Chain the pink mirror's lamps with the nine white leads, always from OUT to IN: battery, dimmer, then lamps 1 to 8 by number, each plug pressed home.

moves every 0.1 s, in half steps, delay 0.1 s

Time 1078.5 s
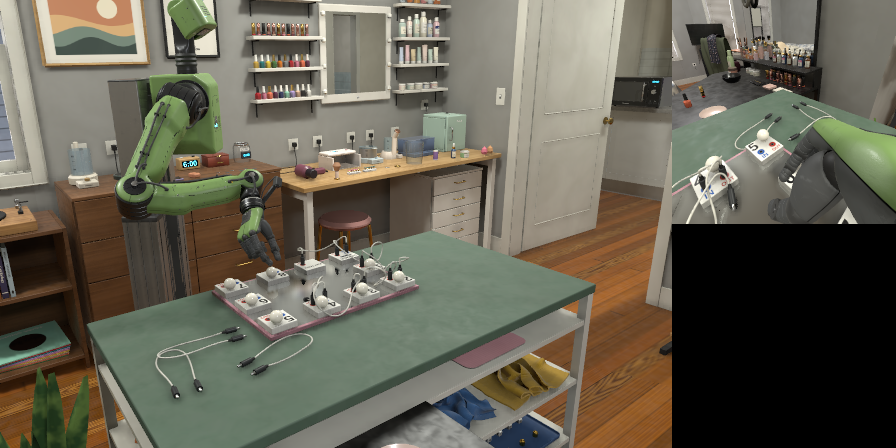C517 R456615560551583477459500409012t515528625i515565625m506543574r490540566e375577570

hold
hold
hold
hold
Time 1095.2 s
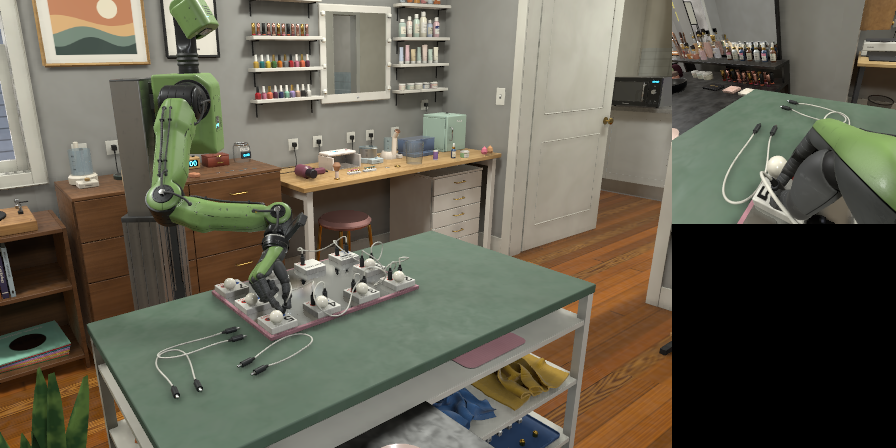C517 R466629524542582460429502430000t515536624i516558626m507545563r490543557e392583573

hold
hold
hold
R497502503500502500500
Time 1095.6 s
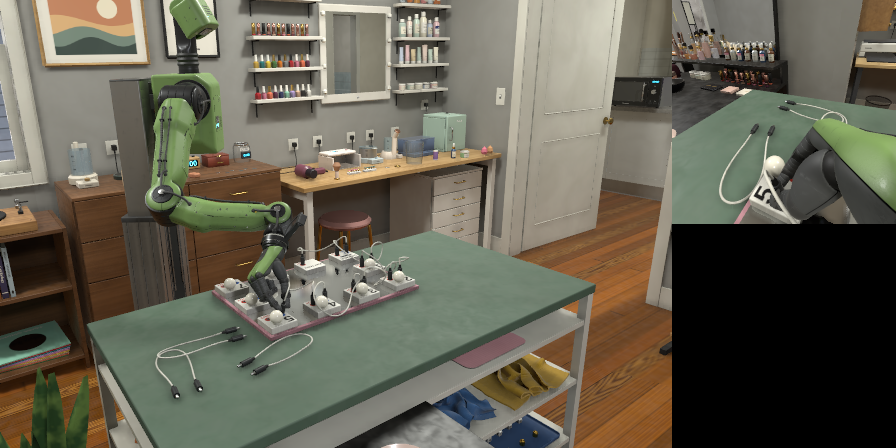C517 R465629524541582460428501430000t516536625i516558626m507545564r490543557e392583573

R497502505
R495502507500502500500
R495502507500502500500
R495502504r500499501
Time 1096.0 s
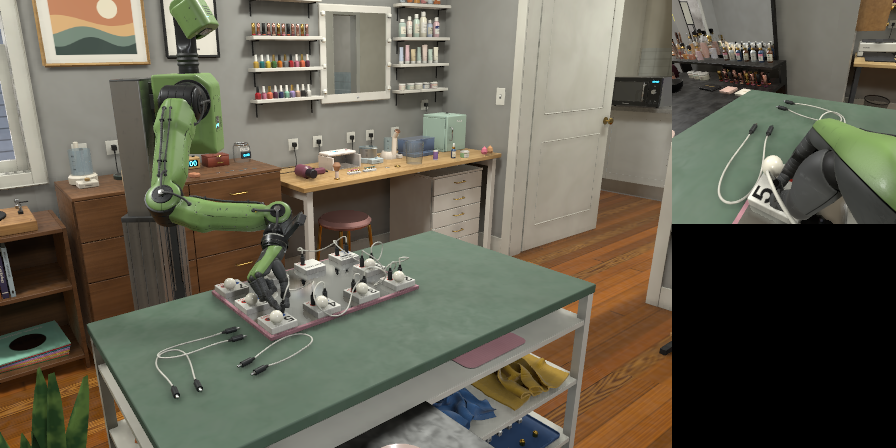C517 R465629525541582459428502431000t516536625i516558626m507545564r490543557e391583574

R495502504500502500500
Rm500500501
hold
hold
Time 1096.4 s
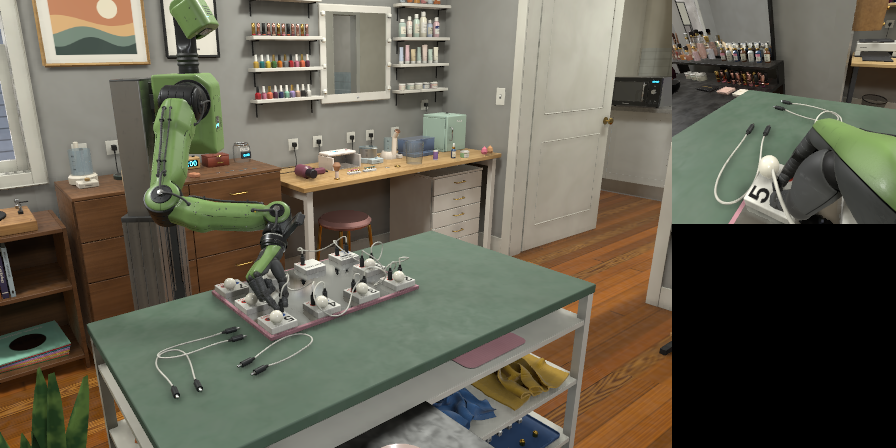C517 R464629525540582459427502432000t516536624i516558626m507545564r490542558e391583574

Rt500512496i502489496
R501504502501498502500t500513496i502487496m500500499r500501499
R501506502t500513496m500500498
R500506500500496500500i501487495
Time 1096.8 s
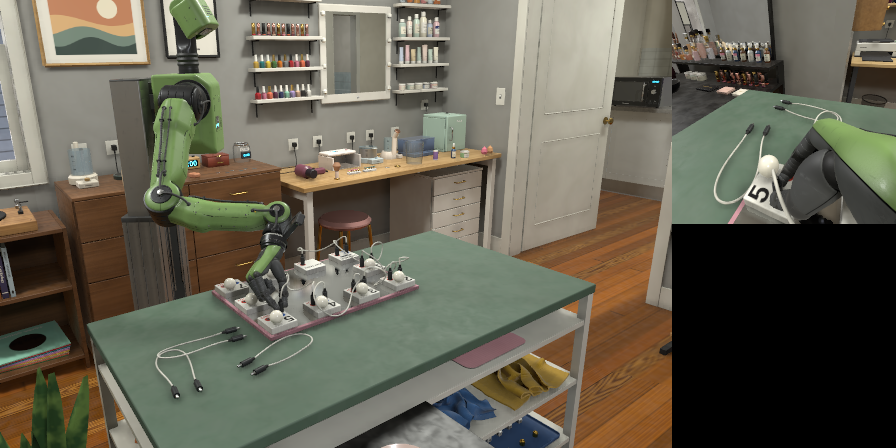C517 R464629525540582459427502432000t516537624i516558626m507545565r490542557e391583574

R500506500t500513496r500500499
hold
hold
hold
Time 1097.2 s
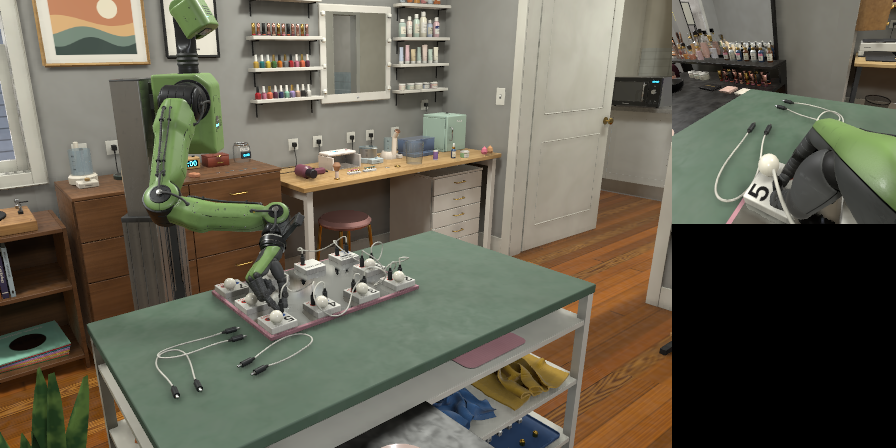C517 R464630526541582460428502430000t516537624i516558626m507545563r490543556e390583573

R500506500t501516495i503485495
R500508500500498500500i503484494
R502510499500496500500
R500510497t500516494
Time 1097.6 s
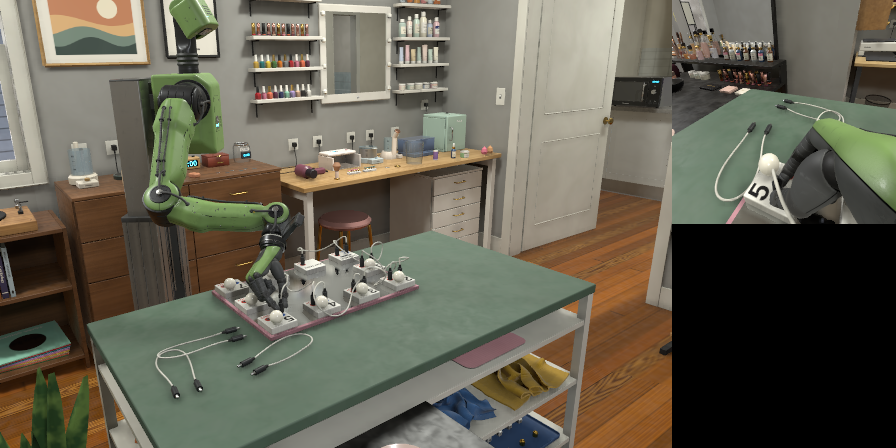C517 R464630526541582460429502430000t517537625i517558626m507545563r490543556e390583574

R500508497501498502500
hold
hold
R499508498
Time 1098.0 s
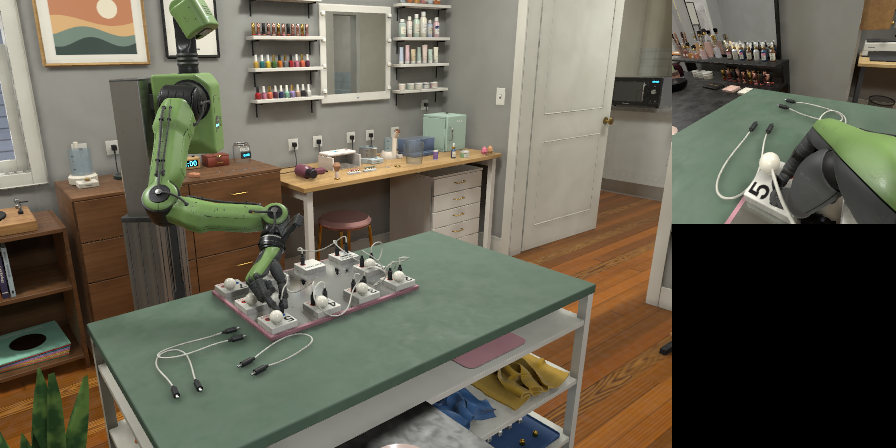C517 R464630526542582460430501429000t517538625i517558626m507545563r490543556e390583573

R499510498
R499510498501498502500
hold
R502506499500500500500
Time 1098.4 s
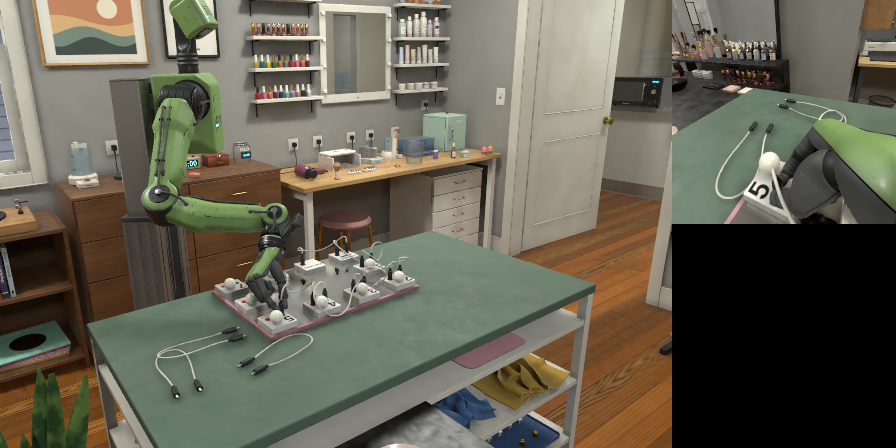C517 R464630526542582461430501429000t517538624i517558626m507545563r490543556e389583573

R502504499500504500500
Rt499510496i501489496m500500502r500499502
R502504499t499500499i500499499m500497504r500498506
Rt499493500i499505500m499499509r500498506
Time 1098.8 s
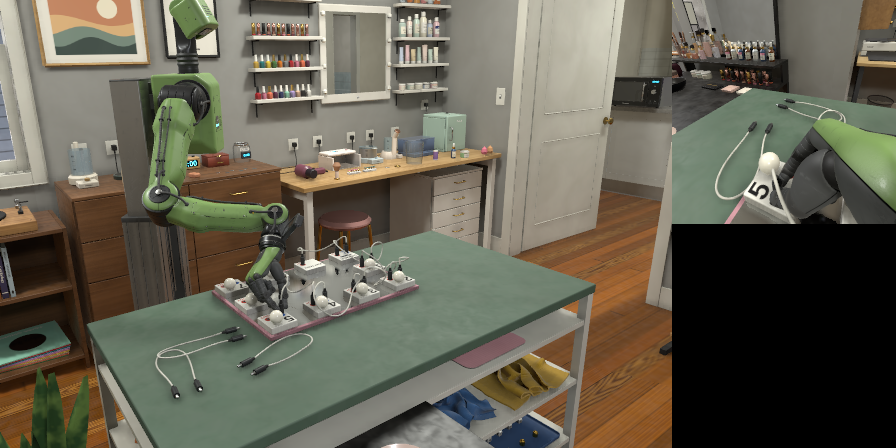C517 R464630526542582460429502429000t516537624i516558626m507545564r490543556e390583573

Rt499492500i499506500r500499506
Rt499493500i499506500m500501505r500499505
Rt499497500i499502500m500500502
Rm500500502r500500502
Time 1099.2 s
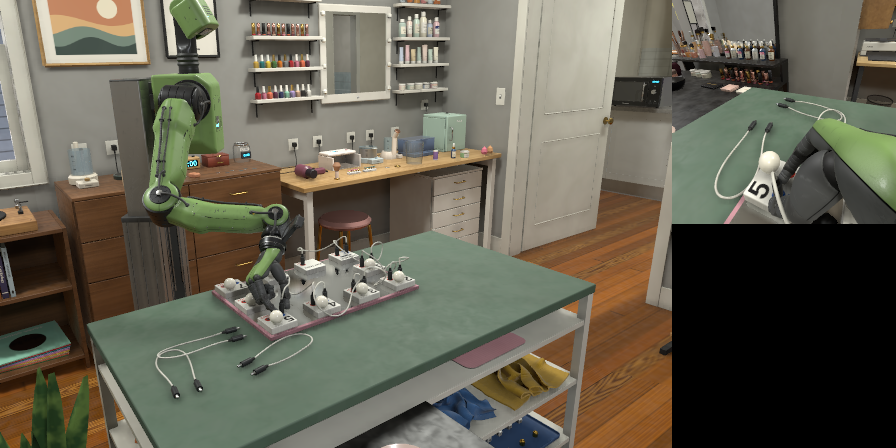C517 R464631525541582460429502429009t515530624i515564625m506544572r490540564e390583574

R500498500t500501500
R503492497500504500500
R506486498500506500500
R506488498500506500500
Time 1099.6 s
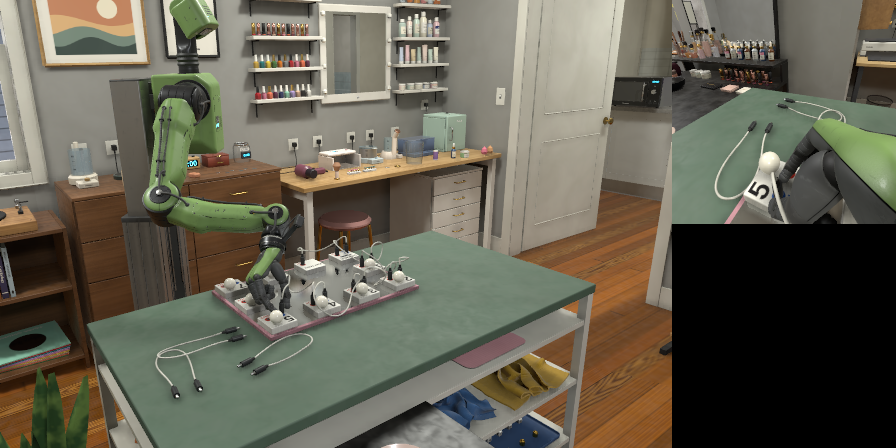C517 R464630525541582460429502430010t515529624i515565626m506543574r490540566e390583574

hold
hold
hold
hold
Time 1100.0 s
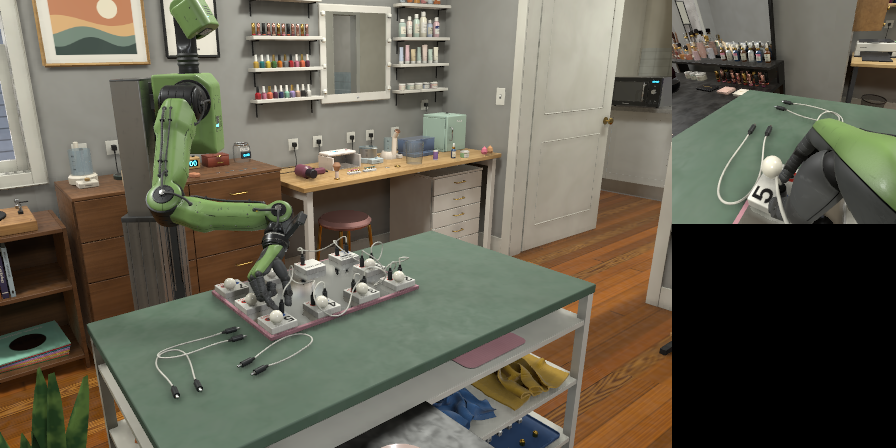C517 R465629525540582459427502432009t515530624i515565626m506543574r490540566e392583574

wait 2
R497500503t500502499i500497499
R495502504t501507498i502491498m500500498r500500498
Rt500504500i501495500m500500501r500500499
Rt500501501i500498501m500500501r500500501
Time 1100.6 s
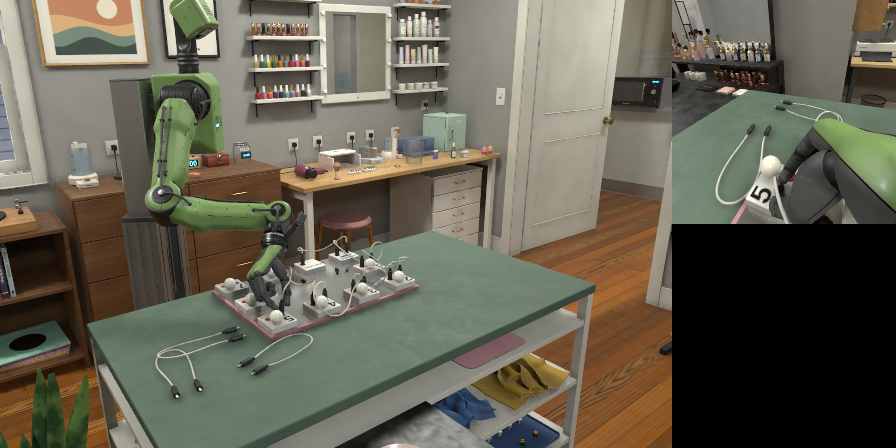C517 R464629525540582459427502432005t515532623i516561625m506543574r490540566e391583574

Ri499500500m500500501r500500501
Rt500509498i501490497m500500498r500500499
R500500500t502517494i503483493m500500497r500500497
Rt502519493i503482493m500500497r500500497
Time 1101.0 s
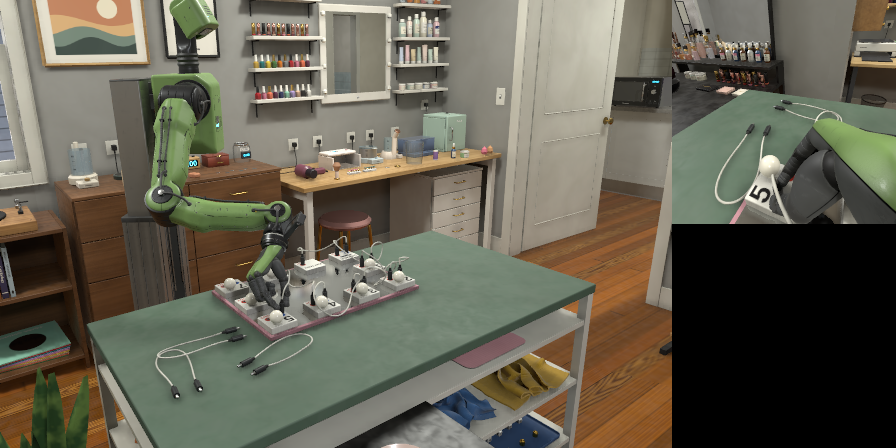C517 R464629525540582459427502432001t515534624i516558625m506543574r490540566e391583574

Rm500500497r500500497
Rm500500497r500500497
Ri503483493m500500497r500500497
Rm500500497r500500497
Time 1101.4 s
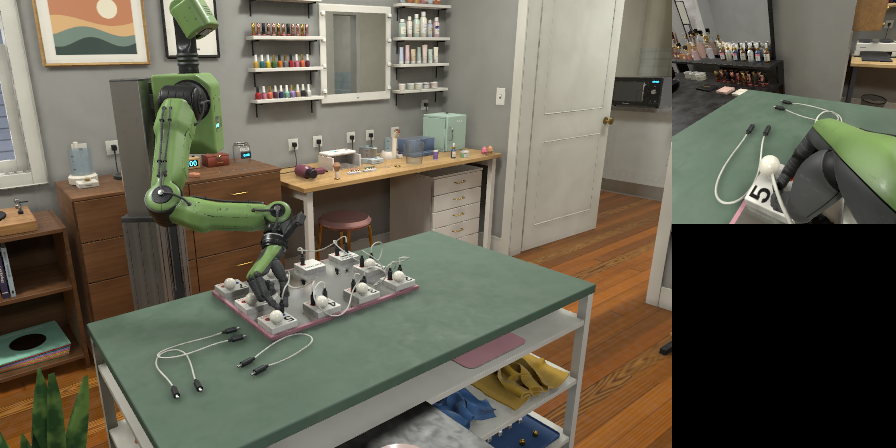C517 R464629525540582459427502432000t515536624i516556625m506544570r490540562e391583574

hold
R500502500i503482493m500500497r500501497
R500502500500498500500
R500504500m500500497
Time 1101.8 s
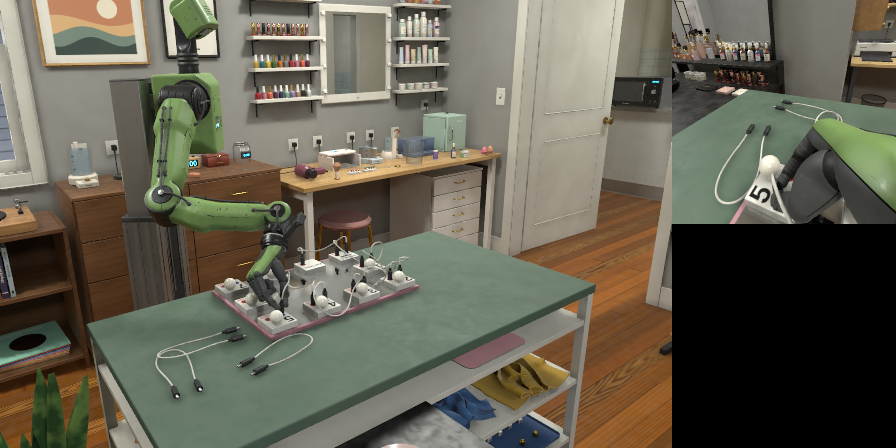C517 R464629525540582459427502432000t515536624i516556625m507544566r490541558e391583574

R500506500500498500500t502518493m500500497r500501499
R500506500500498500500
hold
R500506500
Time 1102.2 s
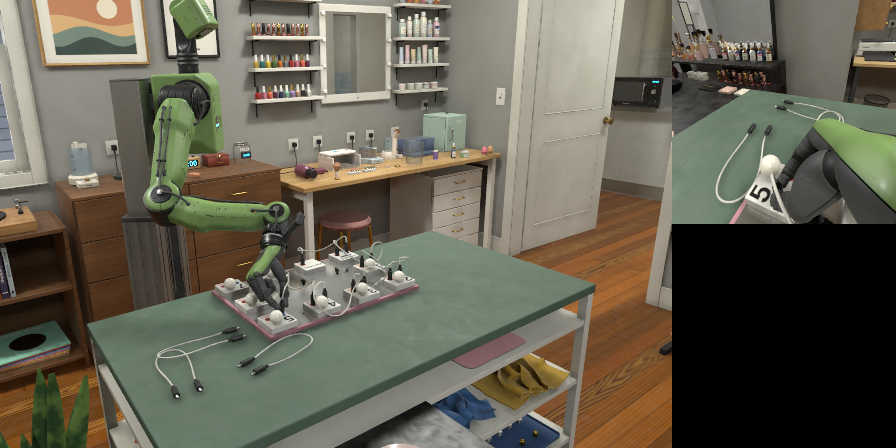C517 R464629525541582459428502431000t516536624i516556625m507544563r490542556e391583574

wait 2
R500508500501498502500t502519493i504481492m500501500r500501499
R497510500
R497510500
R497508497500498500500
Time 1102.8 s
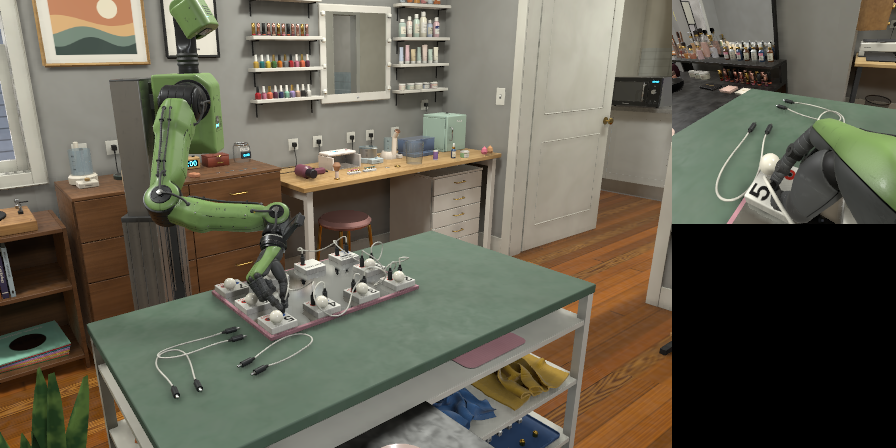C517 R464630525541582460429502430000t514537623i527553625m507545563r490543556e390583574

Rt503510496i494494497
hold
Rt502492505i494508504m500499511r500497511
Ri498506504
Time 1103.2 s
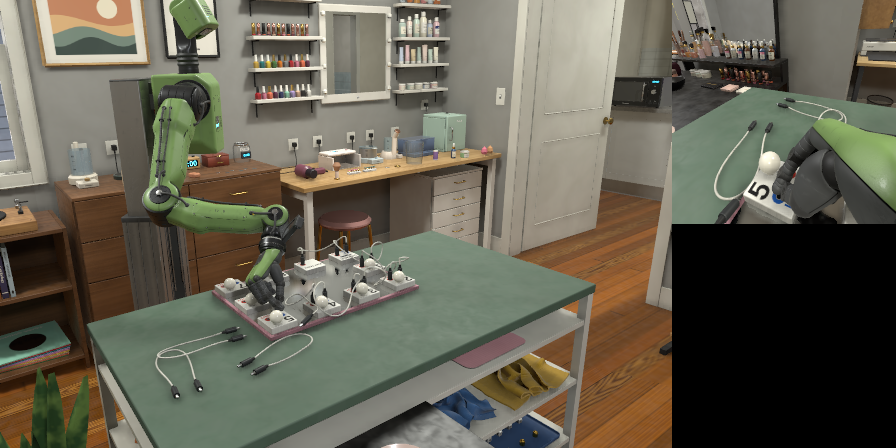C517 R464631525541582460429502429000t509549619i518545621m507545563r490543555e390583574

R500498503t507495504
R492490509498500501500t508497502i500502501r500500502
R489486512t508499501i500501500m500500498r500501498
R492490506497500500500t507498501m500500497r500500497
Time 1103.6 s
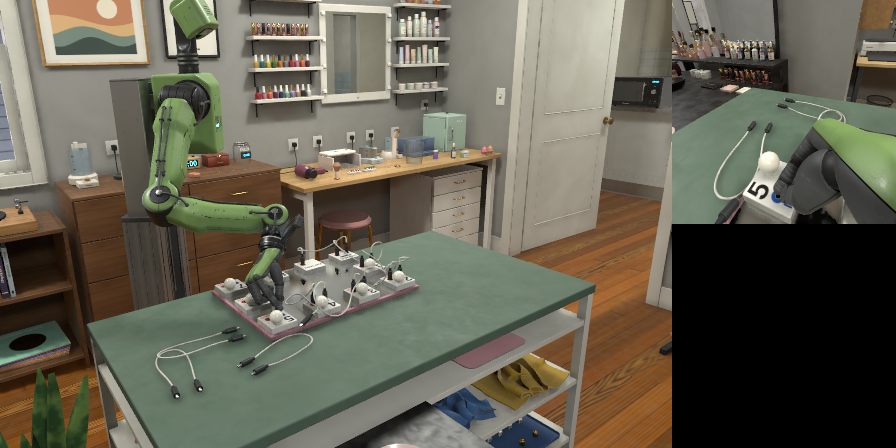C517 R463631526541582460429501430000t508546622i517548624m507544574r490540566e389583573

R498498501i500502501m500500497r500500497
Rm500500497r500500497
Rt506497501
R494494505i501503501m500500498r500501498
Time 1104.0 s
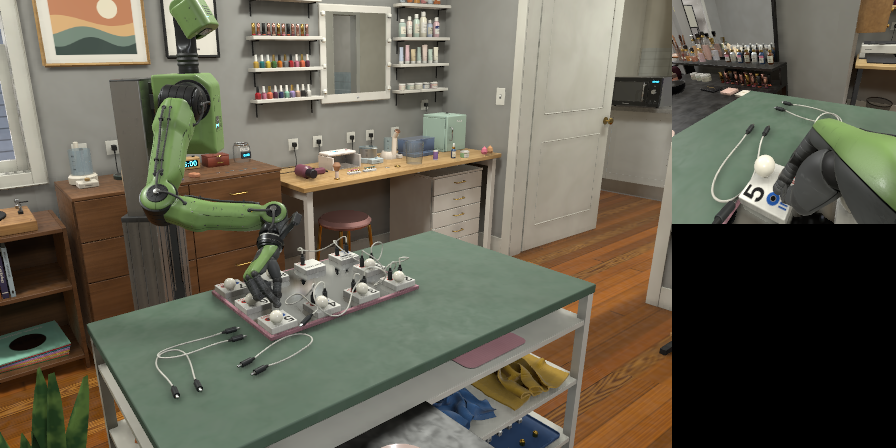C517 R462629526541582459429500429000t508546621i518547624m507544570r490540562e388582573

R486482514496500501500
R481466518494502502500t505496501i501505501
R483454520491502502500t505489502i500511503m500500502r500499502
R495458512492496506500t504482502i499518503m500500505r500499505
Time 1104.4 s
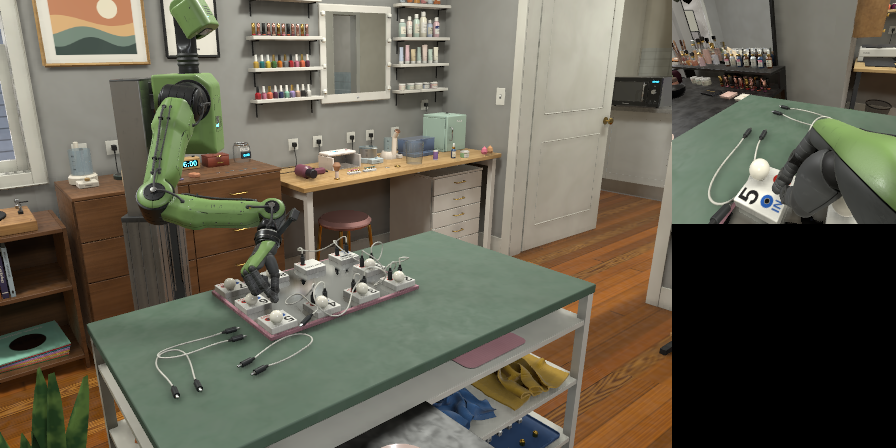C517 R460626529540581457429498430000t509546621i519547624m507544568r490541560e386581572

R513474503496482514500t503482502i498518502m500500506r500499505
R527486495501472520500t501490501i498510500
R535492492501466523500
R535492492499466521500i499500500
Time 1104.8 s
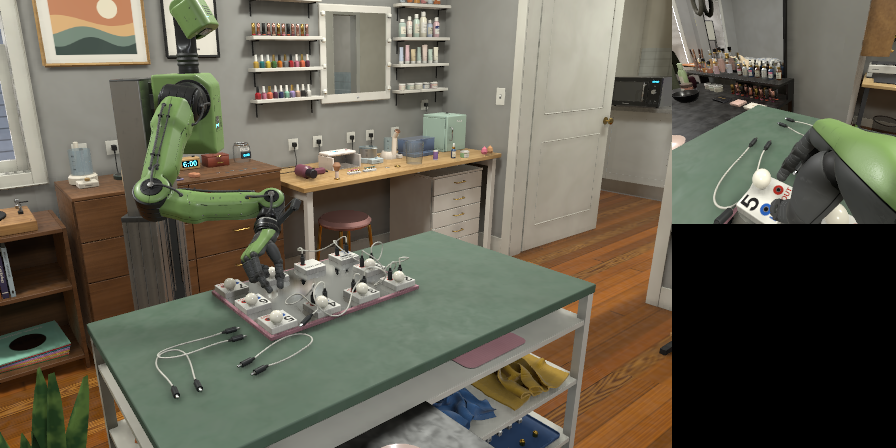C517 R461620530538583459437490423013t513527623i518566627m507544574r490540566e386578569

R532490492499466521500t501501500i499500499
R529492491498468523500i499499499
R529492491499470524500t501501501
R528494490498470525500t501501501i499499500
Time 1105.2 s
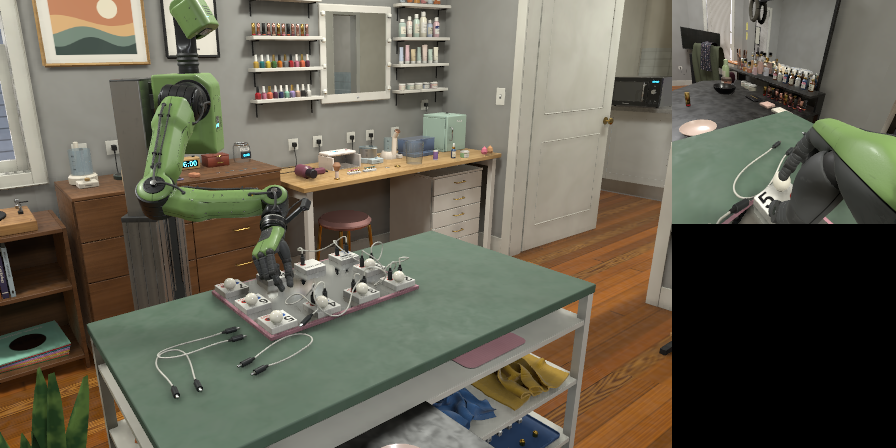C517 R468618528533589467459482411013t514527623i516566626m507544575r490540566e388577568

R525494490498470525500
R521496491496472527500
R519500492497472528500
R518504493499472527500
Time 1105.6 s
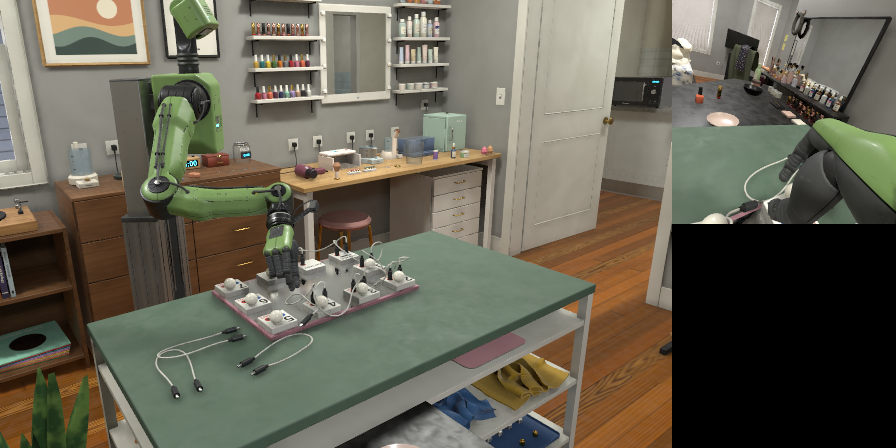C517 R473617526522593472483475405012t515528624i515566626m507544575r490540566e392577569

R516506494500474528500
R515508496500474528500
R513510497500474528500
R512512498499474530500
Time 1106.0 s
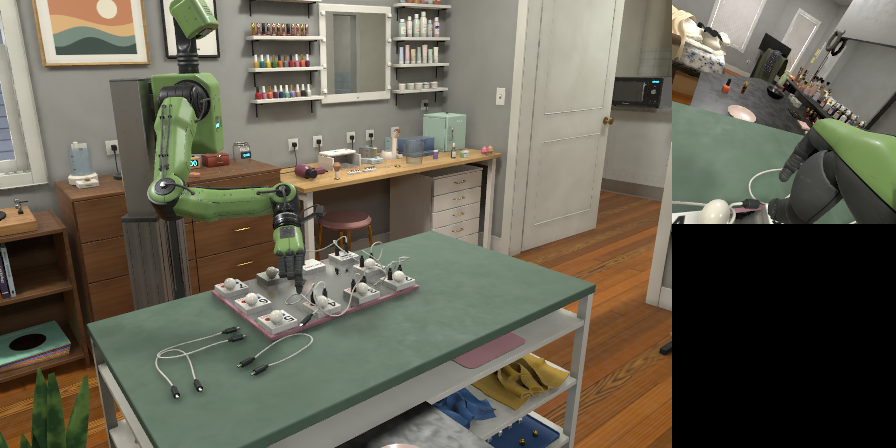C517 R476619525508596474506474404012t515528624i515566626m507544575r490540566e396578570

R512510498501474530500
R512512498501474530500
R513510500501474530500
R513510500501474530500
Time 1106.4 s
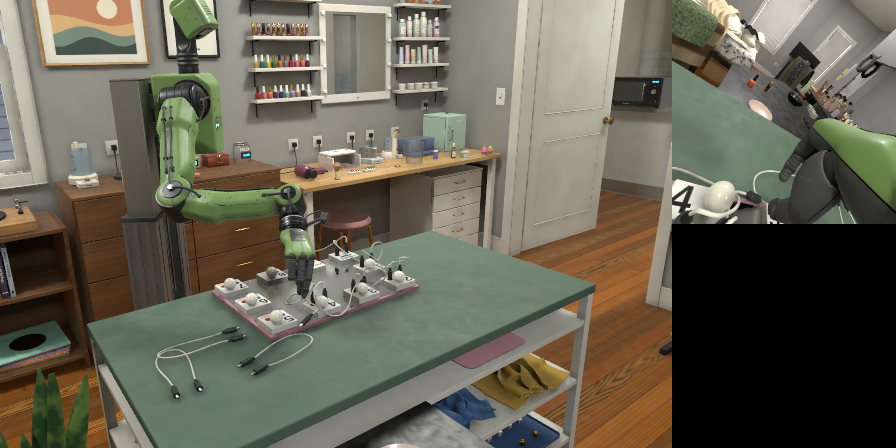C517 R477621524492596475529478407012t515528624i515566626m507544575r490540566e400580572

R513512500503474529500
R514514499503474529500
R514512499503474529500
R516514500503474529500
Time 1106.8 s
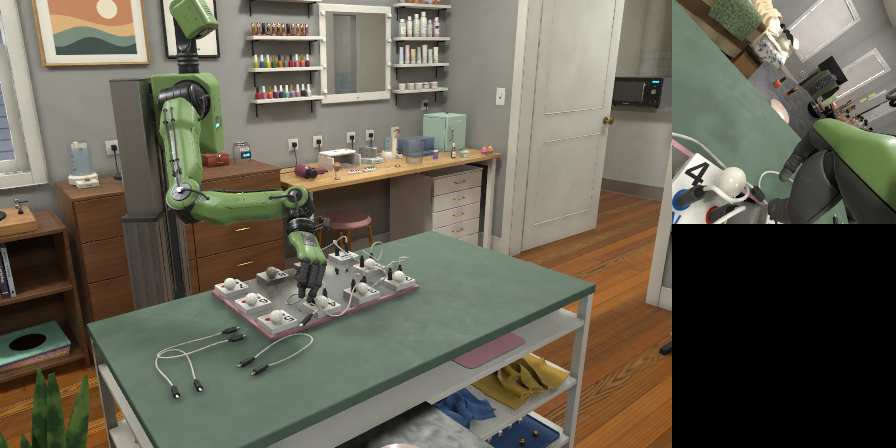C517 R479624524476593473549488414012t515528624i515566626m507544575r490540566e406581575

R516514500506474529500
R517516502506474529500
R517516502505472527500
R514512501504478520500
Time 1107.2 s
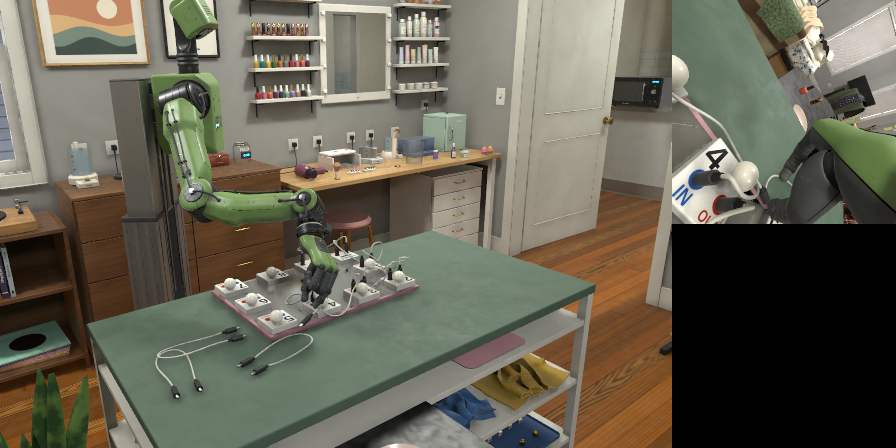C517 R482627524462588471565503424012t515528624i515566626m507544575r490540566e413582578

hold
R503500500500496503500
hold
R498500501500500500500
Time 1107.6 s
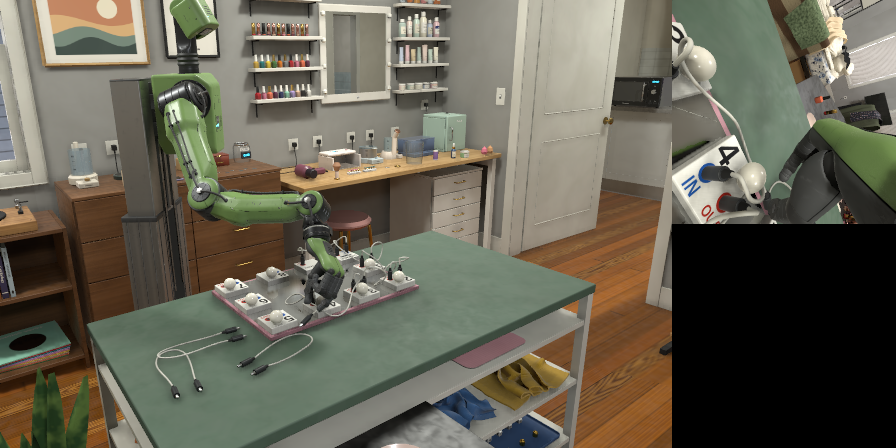C517 R484628524457585469572511432012t515528624i515566626m507544575r490540566e417582579

R495510497
R484530487
R479538484
R481530487
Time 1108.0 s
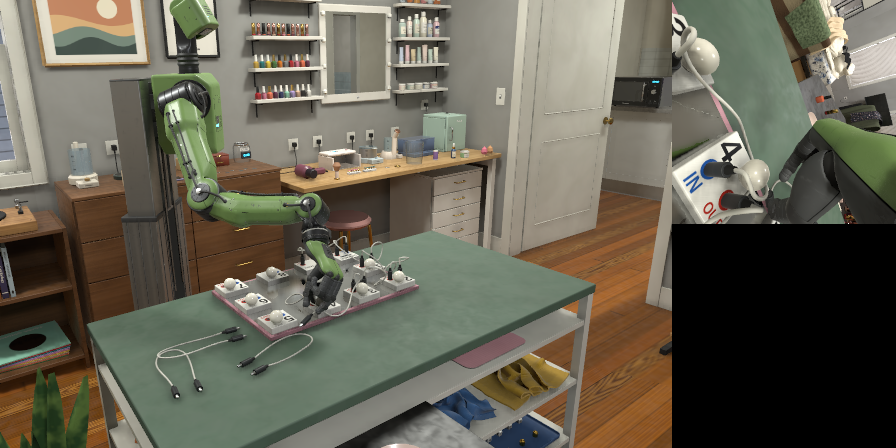C517 R483631523457585469572511432012t515528624i515566626m507544575r490540566e416582579

R489518493499500498500
hold
hold
R500498500
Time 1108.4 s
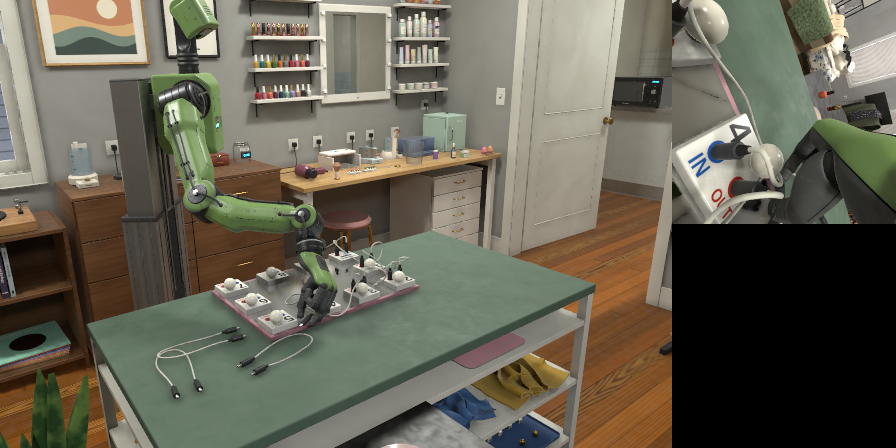C517 R480635521457585468572511432012t515528624i515566626m507544575r490540566e414583579

hold
Rt500505500i500494500
hold
Rt500505500i500494500
Rt500505500i501494500
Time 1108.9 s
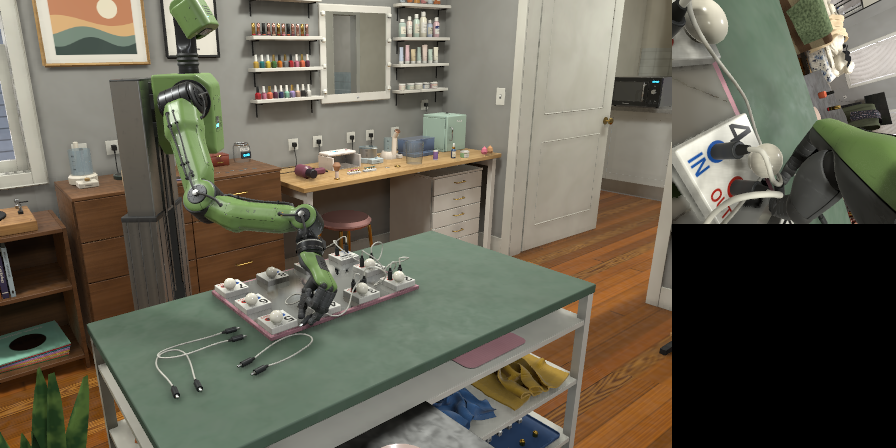C517 R480635521457585468572511431005t515532624i515561626m507544575r490540566e414583579

Rt500504500i501494500
Ri500496500
Rt501505498i501494497m500500499
Rt501510497i502490496m500500497r500500497
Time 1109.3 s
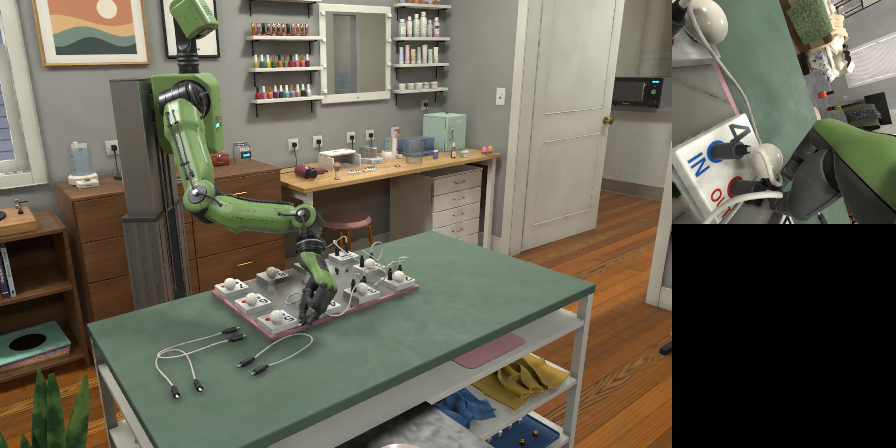C517 R480635521457585468572511431002t515534625i516557627m507544575r490540566e414583579

Rt501514495i502487494
Ri502488495m500500497r500500497
Ri502487496m500500497r500500497
Rm500500497
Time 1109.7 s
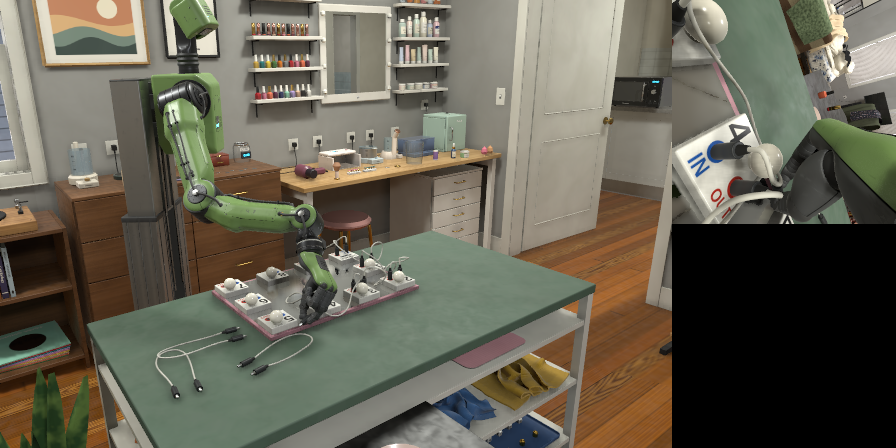C517 R480635521457585468572511431000t515535624i516557625m507544571r490540562e414583579

Rm500500497r500500497
hold
Rt502512496m500500497r500501497
hold
Ri502487495m500500497r500501498
hold
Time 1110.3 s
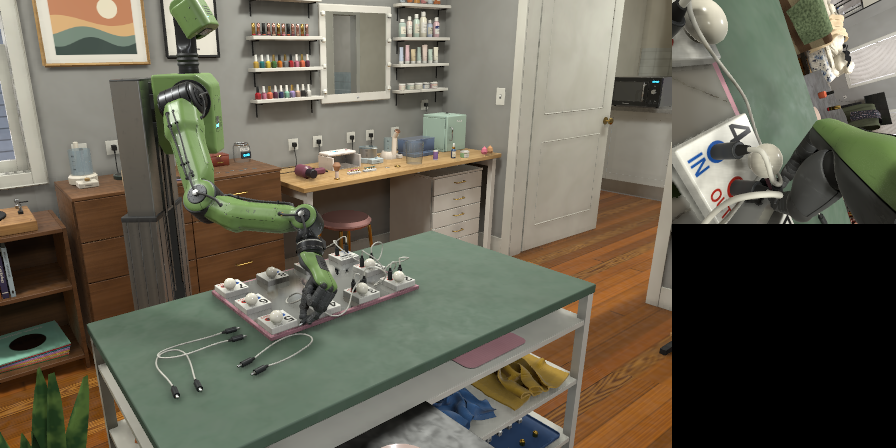C517 R480635521457585468572511431000t515535624i516556626m507544566r490541558e414583579

Rm500500497r500501499
hold
R500494500
R500486500498500501500
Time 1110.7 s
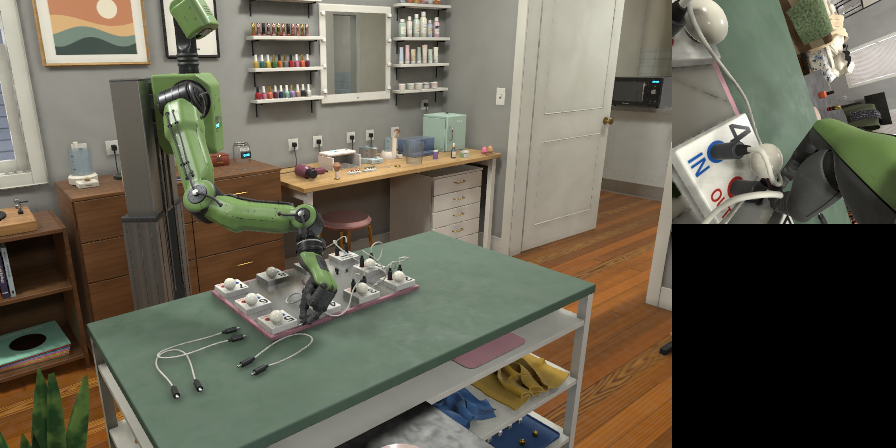C517 R480635521457585468572511431000t515535624i516556626m507544563r490542556e414583579

R500476500498502501500
R501470502498502501500
R501468502497502503500
R500470500
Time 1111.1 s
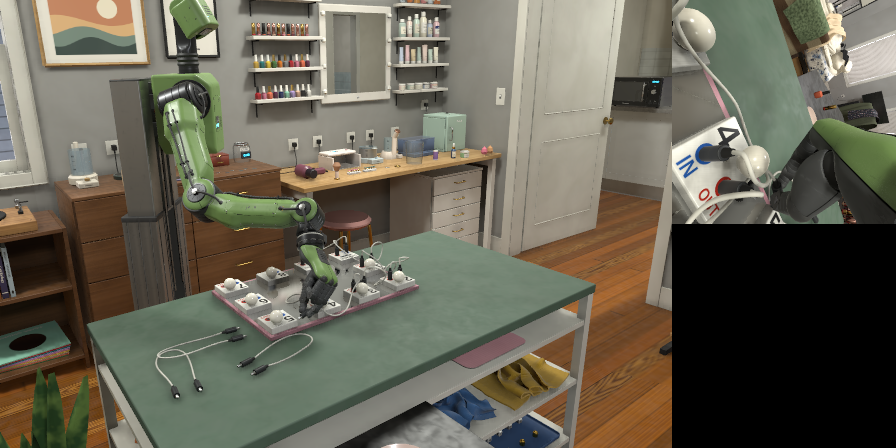C517 R480630521456584468571510431000t515535624i516556626m507544563r490542556e414582578

R500480500
hold
hold
hold
R494494502497510487500
